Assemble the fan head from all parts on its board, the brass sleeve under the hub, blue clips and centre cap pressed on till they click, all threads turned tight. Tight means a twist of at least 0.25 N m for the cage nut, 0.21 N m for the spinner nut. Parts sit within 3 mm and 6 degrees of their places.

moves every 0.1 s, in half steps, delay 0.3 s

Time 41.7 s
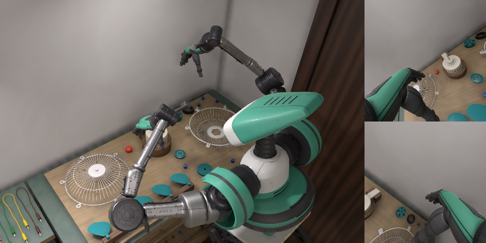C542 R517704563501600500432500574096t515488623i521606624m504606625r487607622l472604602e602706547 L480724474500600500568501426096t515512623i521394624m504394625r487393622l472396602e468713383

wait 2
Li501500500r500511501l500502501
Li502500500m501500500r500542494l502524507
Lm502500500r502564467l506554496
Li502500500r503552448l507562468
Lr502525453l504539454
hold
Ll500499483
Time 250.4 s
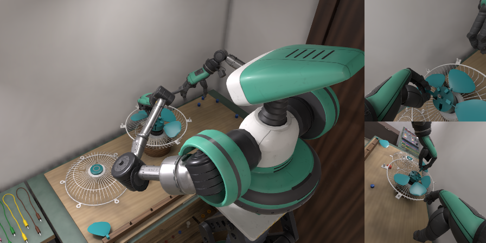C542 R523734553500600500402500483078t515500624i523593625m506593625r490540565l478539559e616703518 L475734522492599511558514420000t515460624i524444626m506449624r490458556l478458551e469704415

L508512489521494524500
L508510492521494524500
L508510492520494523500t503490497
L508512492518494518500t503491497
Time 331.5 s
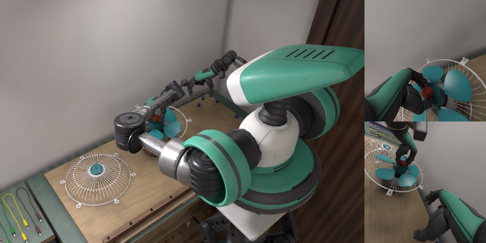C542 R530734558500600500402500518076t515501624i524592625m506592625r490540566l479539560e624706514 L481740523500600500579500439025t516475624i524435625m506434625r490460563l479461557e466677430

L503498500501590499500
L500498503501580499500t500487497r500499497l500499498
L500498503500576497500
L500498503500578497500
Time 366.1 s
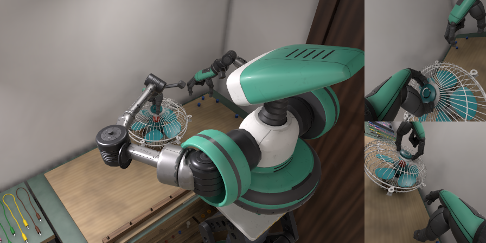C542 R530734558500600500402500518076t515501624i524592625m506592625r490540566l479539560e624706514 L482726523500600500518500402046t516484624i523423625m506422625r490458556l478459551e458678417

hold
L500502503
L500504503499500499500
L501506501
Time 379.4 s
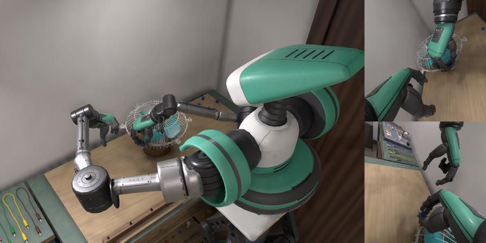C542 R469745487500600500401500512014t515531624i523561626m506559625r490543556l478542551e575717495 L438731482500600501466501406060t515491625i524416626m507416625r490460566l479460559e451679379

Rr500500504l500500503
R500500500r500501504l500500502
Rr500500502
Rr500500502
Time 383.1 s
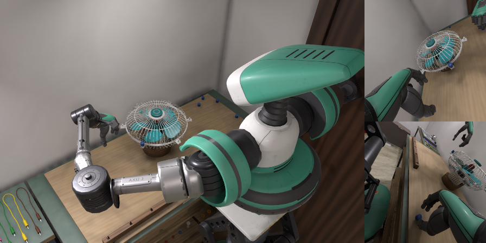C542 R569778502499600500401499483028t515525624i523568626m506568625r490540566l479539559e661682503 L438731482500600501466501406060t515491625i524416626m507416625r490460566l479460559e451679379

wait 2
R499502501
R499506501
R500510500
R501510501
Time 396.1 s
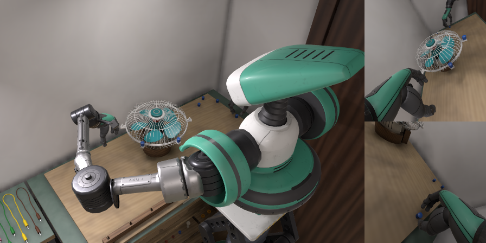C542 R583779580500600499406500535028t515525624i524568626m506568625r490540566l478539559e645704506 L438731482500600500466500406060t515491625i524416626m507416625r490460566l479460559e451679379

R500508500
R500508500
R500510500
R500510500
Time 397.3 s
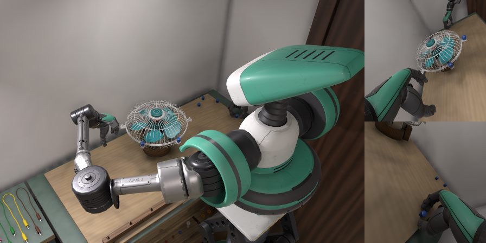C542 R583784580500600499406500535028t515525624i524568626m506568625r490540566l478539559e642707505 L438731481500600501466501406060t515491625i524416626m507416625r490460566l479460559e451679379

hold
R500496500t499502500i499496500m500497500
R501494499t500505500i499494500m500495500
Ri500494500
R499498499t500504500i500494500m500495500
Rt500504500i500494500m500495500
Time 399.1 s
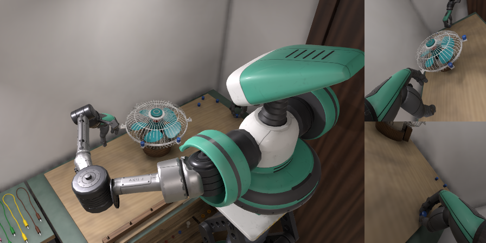C542 R583783579500600499406500535006t516535624i524555626m507558625r490540563l479539557e643706505 L438732482500600500466500406060t515491625i524416626m507416625r490460566l479460559e451679379

R442442453500534500500
R439440453499536501500
R439440453499536501500r499501498l500501498
R439440453499536501500
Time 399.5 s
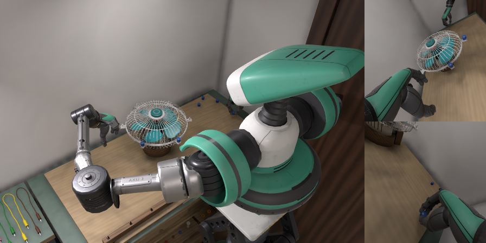C542 R575773573500600500413500550006t515535624i524555625m506557625r491540559l479540553e650700504 L438731482500600500466500406060t515491625i524416626m507416625r490460566l479460559e451679379

R441438455499536501500
R442438456500536500500
R442438456500536500500r500502499l500501499
R441440455500536500500
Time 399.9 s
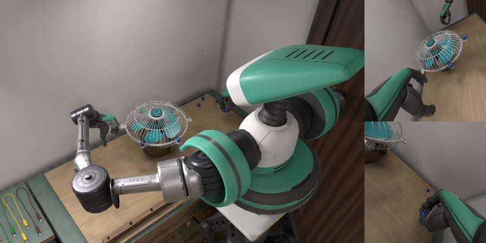C542 R562760563500600500429500570006t515535624i524555625m506557625r490541557l479541551e652697505 L438732482500600500466500406060t515491625i524416626m507416625r490460566l479460559e451679379

R439442453499536499500
R439446453497536500500
R436456450499536501500
R434466450500534500500
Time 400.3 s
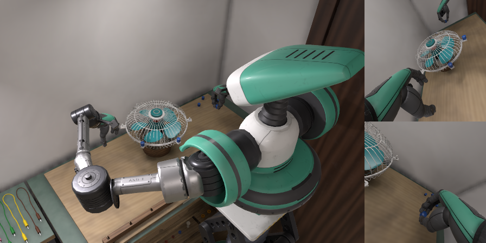C542 R549747554499600501450499587006t515535624i524555625m506557625r490542556l478542551e645705505 L438731482500600500466500406060t515491625i524416626m507416625r490460566l479460559e451679379

R429480446499534499500
R426494443499534499500
R426500443499534499500
R431502448499532499500
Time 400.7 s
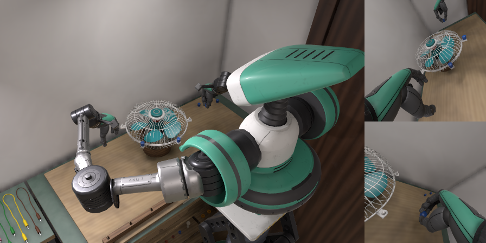C542 R535738544499600501475499597006t515535624i524555625m506557625r490543556l478542550e626715507 L438731482500600500466500406060t515491625i524416626m507416625r490460566l479460559e451679379

R449508460501524499500
R469514477501514499500
R487512490500506500500
hold
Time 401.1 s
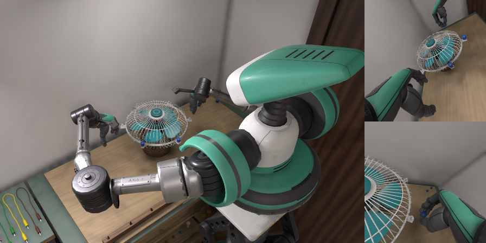C542 R520738532499600500499500600006t515535624i524555625m506557625r490543556l478542550e603720504 L438732482500600500466500406060t515491625i524416626m507416625r490460566l479460559e451679379

hold
hold
hold
R499504499
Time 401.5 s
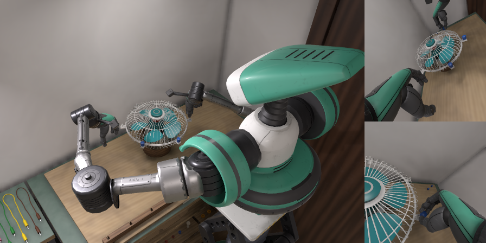C542 R517740530499600501503499600006t515535624i524555625m506557625r490543556l478542550e597721502 L438731482500600501466500406060t515491625i524416626m507416625r490460566l479460559e451679379

R500508497
R501510499
R501508499
R501510499
R500510500
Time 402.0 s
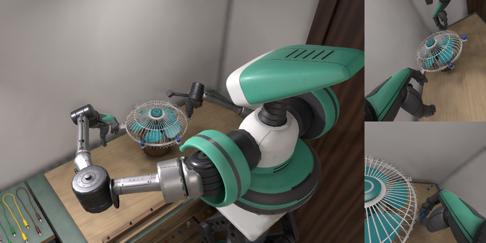C542 R517741530499600501503499600006t515535624i524555625m506557625r490543556l478542550e597722502 L438732482500600501466501406060t515491625i524416626m507416625r490460566l479460559e451679379

R500510500
R500508500
R500508500
R500510500
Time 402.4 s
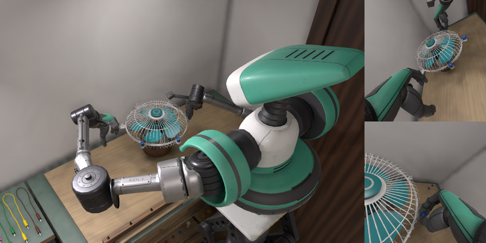C542 R517743530500600501503499600006t515535624i524555625m506557625r490543556l478542550e598722501 L438731482500600501466501406060t515491625i524416626m507416625r490460566l479460559e451679379

R500510500
R500508500
R500498500
Rt500513496m500494498
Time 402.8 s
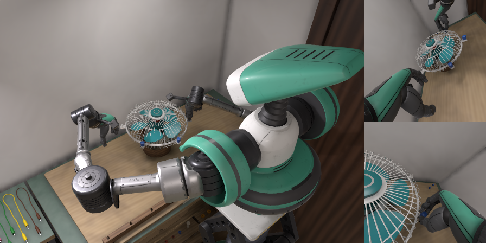C542 R517745530499600501503499600006t515535624i524554625m506557625r490543556l478542550e599723500 L438731482500600501466501406060t515491625i524416626m507416625r490460566l479460559e451679379

hold
hold
hold
hold
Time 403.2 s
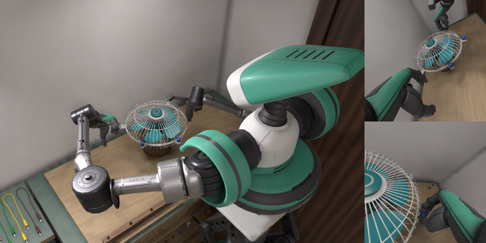C542 R517745530499600501503499600006t515535624i524554625m506557625r490543556l478542550e599723500 L438731482500600501466501406060t515491625i524416626m507416625r490460566l479460559e451679379

Rt500507498i499497499m500497499
Rt500499500i500499500m500499500
Ri500501500m500501500
Rt500499500i500502500m500502500
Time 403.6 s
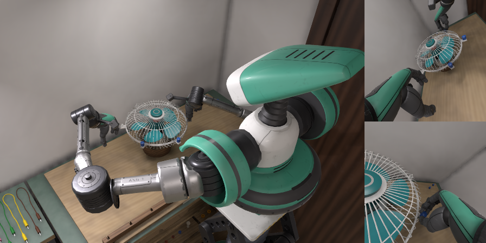C542 R517745530499600501503499600006t514535624i524554625m506558625r490543556l478542550e599723500 L438731482500600501466501406060t515491625i524416626m507416625r490460566l479460559e451679379

Rt500499500i500503500m500503500
Rt500498500i500503500m500503500
Rt501493500i500510500m500507500r500500503l501498502
Rt501495500m500505500r500499504l500498505
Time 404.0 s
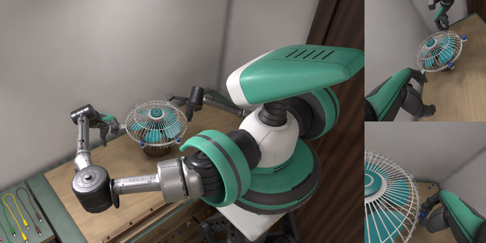C542 R517745530499600501503499600009t514533624i524556626m506559625r490543556l478542550e599723500 L438731482500600501466501406060t515491625i524416626m507416625r490460566l479460559e451679379

Rt501498500i500506500r500498507l500499504
Ri500502500l500499506
Rr500500503
R500498500r500500502l501499504
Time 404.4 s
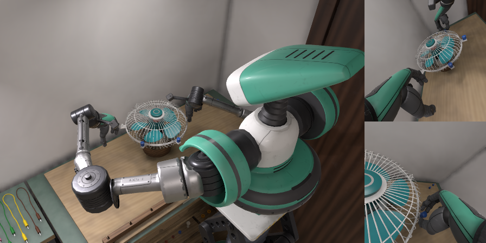C542 R517745530499600501503499600022t515528624i524564626m506565625r490542558l479540552e599723500 L438731482500600501466501406060t515491625i524416626m507416625r490460566l479460559e451679379

Rr500500502
R500496500
R503486500r500500502
R504470501
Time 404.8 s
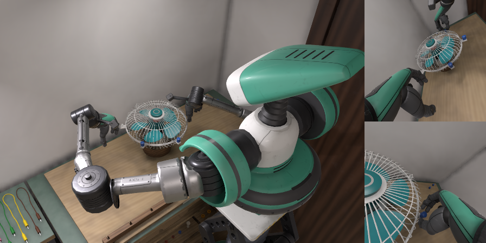C542 R517745530499600501503499600022t515528624i524566626m506566626r490541564l479539559e599723500 L438731482500600501466501406060t515491625i524416626m507416625r490460566l479460559e451679379

R514458511
R534454528
R545464537
R542482534
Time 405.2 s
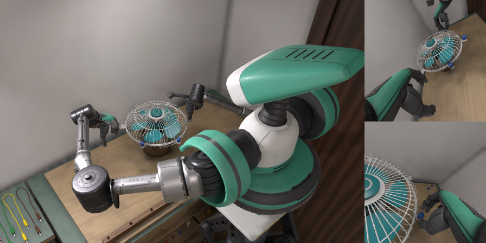C542 R518741530499600501503499600022t515528624i524566626m506566626r490541566l479539559e598722501 L438731482500600501466501406060t515491625i524416626m507416625r490460566l479460559e451679379

R528496523
R513500510
hold
hold
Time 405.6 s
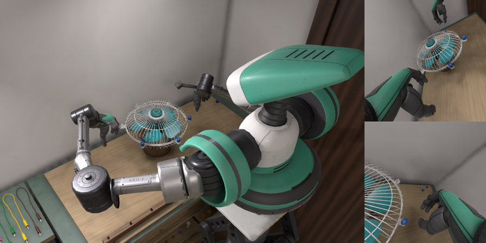C542 R526735537499600500503500600022t515528624i524566626m506566626r490541566l479539559e604720504 L438731482500600501466501406060t515491625i524416626m507416625r490460566l479460559e451679379

hold
hold
hold
Re499502507 L500498500e499504499
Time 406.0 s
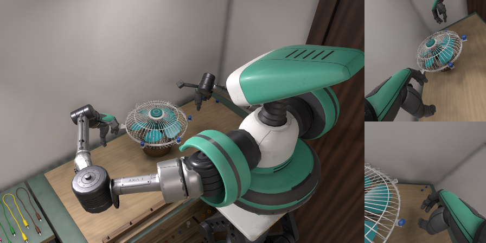C542 R527735537499600501503499600022t515528624i524566626m506566626r490541566l479539559e605720504 L438732482500600501466501406060t515491625i524416626m507416625r490460566l479460559e451679379

R500498500 Le499508499
Re493514507 Le499514499
Re492516506 Le499514499
R499498499e500500528 Le496518499
R499496499e511470559 L500496500e496520499
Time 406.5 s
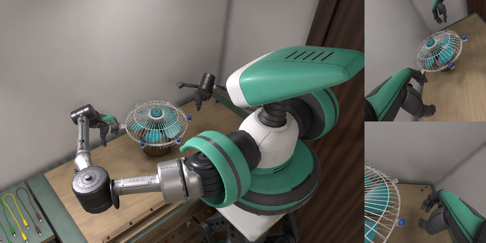C542 R527735537499600501503499600022t515528624i524566626m506566626r490541566l479539559e605721505 L438732482500600500466500406060t515491625i524416626m507416625r490460566l479460559e451680379

Re518456569 L501496501e496524499
R503498500e514458562 Le494526500
Re508464551 Le494526500
Re506470542 Le494528500
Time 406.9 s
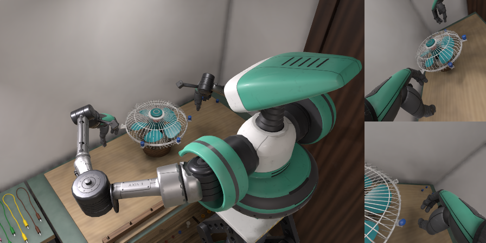C542 R527735537499600501503499600022t515528624i524566626m506566626r490541566l479539559e605720512 L438732481500600501466500406060t515491625i524416626m507416625r490460566l479460559e450683379

Re503474537 Le494528500
Re501480533 Le493532501
R503498500e500484528 Le494532503
Re499486524 Le493532504
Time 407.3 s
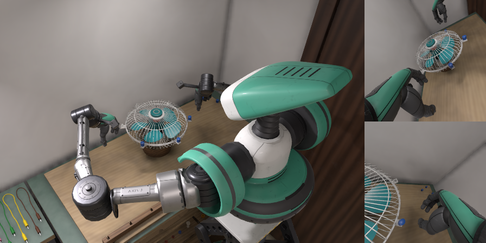C542 R527735537499600501503499600022t515528624i524566626m506566626r490541566l479539559e607712523 L438731482500600501466500406060t515491625i524416626m507416625r490460566l479460559e449689379

Re497488523 Le493532504
Re496490518 L500498500e493530504
R500498500e496492516 Le493528504
R500498500e496492513 Le494526506
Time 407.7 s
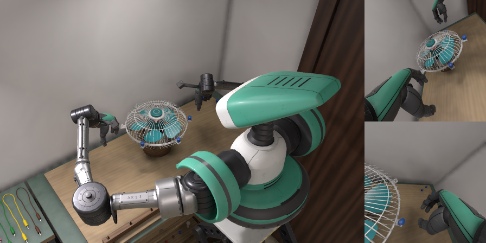C542 R527735537499600501503499600022t515528624i524566626m506566626r490541566l479539559e608708529 L438731482500600501466500406060t515491625i524416626m507416625r490460566l479460559e448696379

Re497496511 Le494526506
R500500500e497496508 L500500500e494522506
Re497498506 Le496520504
Re497498506 Le496516504
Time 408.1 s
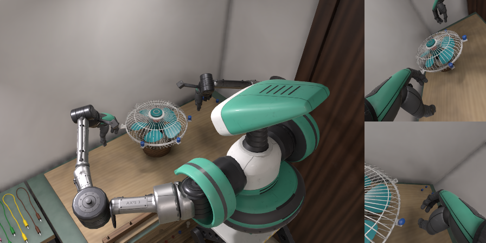C542 R527735537499600501503499600022t515528624i524566626m506566626r490541566l479539559e607707533 L438731482500600501466500406060t515491625i524416626m507416625r490460566l479460559e446702380

hold
R501502499 L500502500
R500500500e499498501 Le499506501
hold
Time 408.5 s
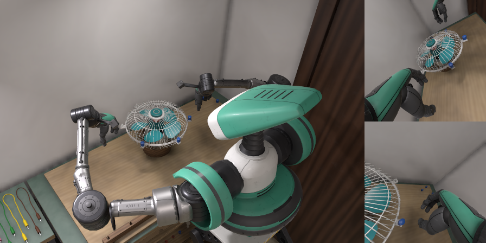C542 R527735538499600501503499600022t515528624i524566626m506566626r490541566l479539559e607706534 L438731482500600501466500406060t515491625i524416626m507416625r490460566l479460559e445706381

hold
hold
hold
hold
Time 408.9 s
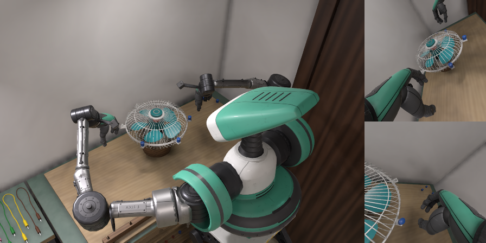C542 R527735537499600500503500600022t515528624i524566626m506566626r490541566l479539559e607706535 L438732481500600500466500406060t515491625i524416626m507416625r490460566l479460559e445708382

R507510516501494499500t500497500i500502500m500503500e521494499
R514520534501486499500e544490496
R525532554499478499500i500502500e568500491
R533540566497472500500e579512486
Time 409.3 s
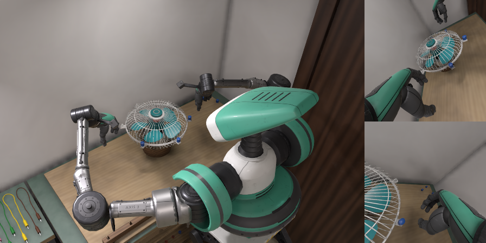C542 R527735537499600501503499600022t515528624i524566626m506566626r490541566l479539559e607706535 L438731481500600501466500406060t515491625i524416626m507416625r490460566l479460559e445708381

R534544576499468501500
R535546581501468501500
R537546579501466501500
R537546579500466500500
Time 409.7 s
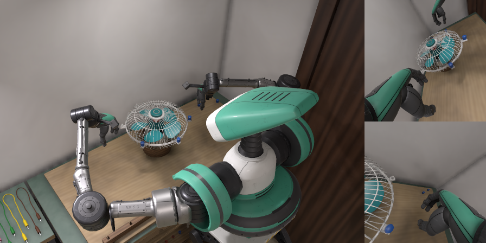C542 R532741548500600500488500599028t515525624i524568626m506568626r490541566l479539559e619706533 L438731482500600500466500406060t515491625i524416626m507416625r490460566l479460559e445708381

R535546581500468500500
R535546581501468501500
R535546581501466501500
R535546581501466501500
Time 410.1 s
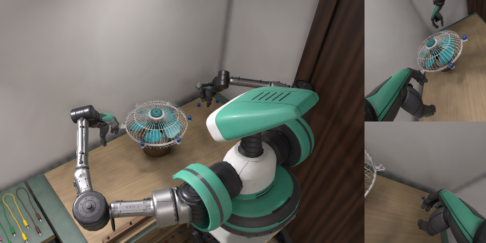C542 R539751565500600500464500593028t515525624i524568626m506569626r490541566l479539559e633709528 L438731482500600501466500406060t515491625i524416626m507416625r490460566l479460559e445708381

R535546581501468501500
R535546581501468501500
R534546579500466500500
R534544579500466500500
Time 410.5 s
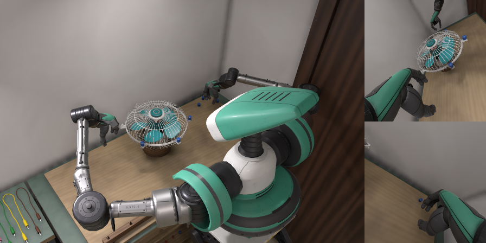C542 R547761582500600500443500582028t515525624i524568626m506569626r490541566l479539559e638710526 L438731482500600500466500406060t515491625i524416626m507416625r490460566l479460559e445708381

R533542578501468501500
R530540572501472501500
R524532555503478500500
R517522537503484500500
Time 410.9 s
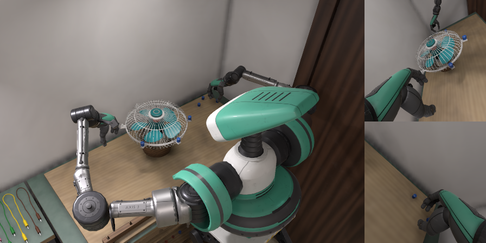C542 R555771599501600499424501565028t515525624i524568626m506569626r490541566l479539559e634713527 L438731482500600500466500406060t515491625i524416626m507416625r490460566l479460559e445708381

R510510518
L501500499
hold
hold
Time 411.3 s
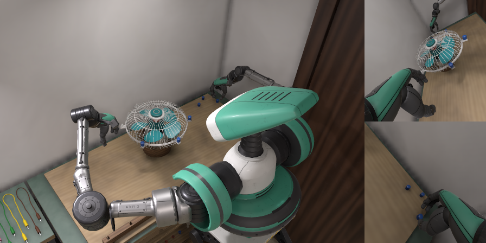C542 R560778611500600499414500552028t515525624i524568626m506569626r490541566l479539559e625718530 L438731482500600500466500406060t515491625i524416626m507416625r490460566l479460559e445708381

hold
R500504500
R501508499
R500510497500498500500e499494501
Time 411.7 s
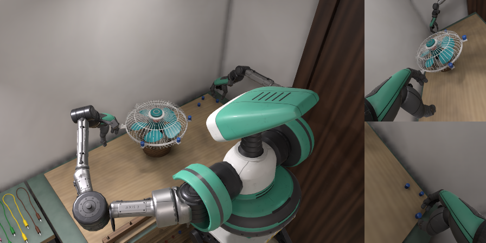C542 R560778612500600500414500551028t515525624i524568626m506569626r490541566l479539559e625718530 L438731482500600500466500406060t515491625i524416626m507416625r490460566l479460559e445708381

R500510497e499498499
R500510500e497502500
R500512500
R500512500
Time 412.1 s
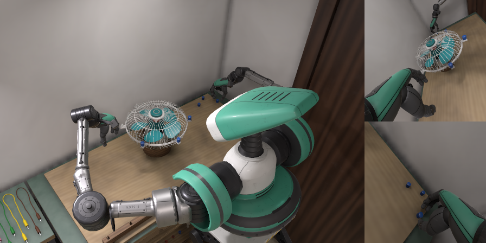C542 R560780611500600500414500550028t515525624i524568626m506569626r490541566l479539559e624718531 L438731482500600500466500406060t515491625i524416626m507416625r490460566l479460559e445708381

R500510500
R500510500
R500510500
R499512499
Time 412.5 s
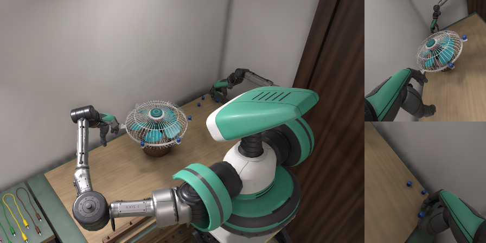C542 R560782611500600500414500550028t515525624i524568626m506569626r490541566l479539559e624719531 L438732482500600500466500406060t515491625i524416626m507416625r490460566l479460559e445708381

R500510500
R500506500
R501500499m501500500
hold
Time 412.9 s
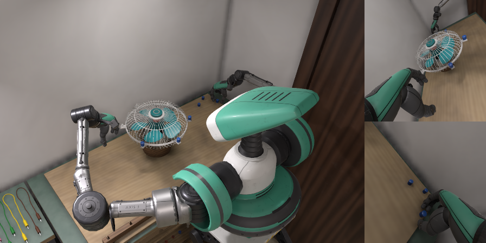C542 R560785611500600500414500550028t515525624i524568626m506568625r490541566l479539559e623720531 L438731482500600500466500406060t515491625i524416626m507416625r490460566l479460559e445708381

hold
hold
R500500500
hold
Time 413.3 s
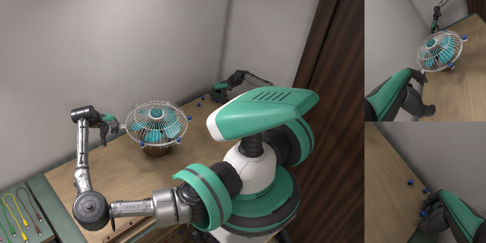C542 R560785611500600500414500550028t515525624i524568626m507568625r490541566l479539559e623720531 L438731482500600500466500406060t515491625i524416626m507416625r490460566l479460559e445708381

R500498500t500504500i500494500m500495500
R500494500
R500492500t500504500i500494500m500495500
Rt500504500i500494500m500495500
Rt500504500i500494500m500495500
Ri500494500m500494500
Rt500504500i500494500m500494500
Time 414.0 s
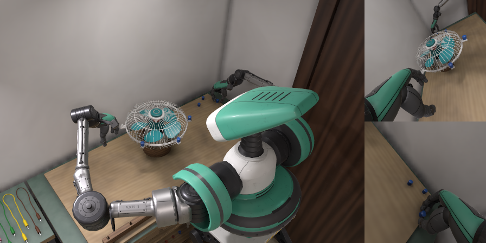C542 R560784611500600500414500550018t515529624i524562626m507563625r490541566l479539559e624720531 L438731482500600500466500406060t515491625i524416626m507416625r490460566l479460559e445708381

Rt500499500i500498500m500494500
Rt500503499i499497499m499498499
Rt501509498i499496498m499497498r500500498l500501499
Rt501515496i499494498m499496497r500500497l500500497
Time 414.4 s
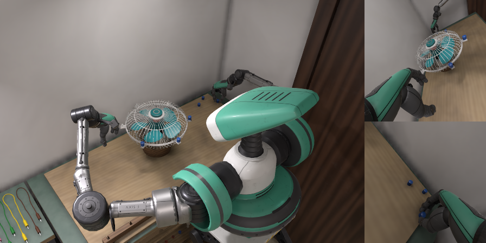C542 R560783611500600500414500550010t515531625i524556626m507557626r490541566l479539559e624719531 L438731482500600500466500406060t515491625i524416626m507416625r490460566l479460559e445708381

Rt501512497i499496498m500497498l501500497
Rt501511497i499494498m500495498r500500497l501500497
R496492496t501511497i498493498r500500497l501501497
R492476492m500494498
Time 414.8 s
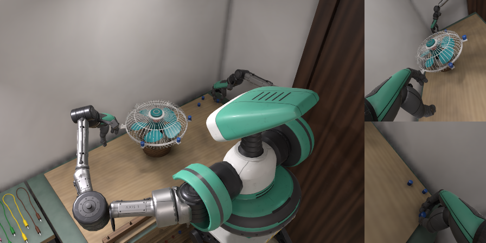C542 R560784611500600500414500550008t515533624i524555626m506556625r490541564l479539558e624720531 L438732482500600500466500406060t515491625i524416626m507416625r490460566l479460559e445708381

R477458480r500500497l500500498
R459448465t502512496m499494497l500500498
R446442455r500501497l500500498
R441440452500502500500t502514496i498492497m499493497l500501498
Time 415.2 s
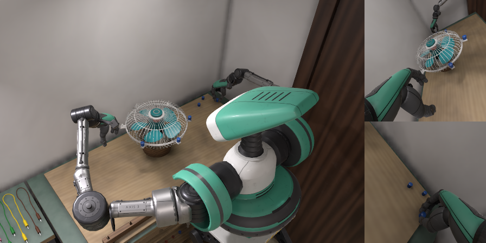C542 R559780610500600500414500550008t515533624i524555626m507557626r490541561l479540554e624719530 L438732482500600500466500406060t515491625i524416626m507416625r490460566l479460559e445708381

R439438451t502514496m500493497r500501498
R439440451r499501498l500501499
R439440451l500501499
R439438451r499501499e484476507
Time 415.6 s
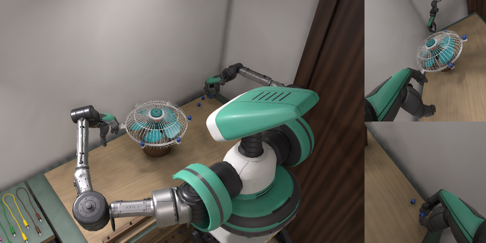C542 R547768601500600500414500551007t515533624i524555626m506556625r490541558l479540552e627715530 L438731482500600500466500406060t515491625i524416626m507416625r490460566l479460559e445708381

R439438451499500499500
R441438449
R438440449
R438442449
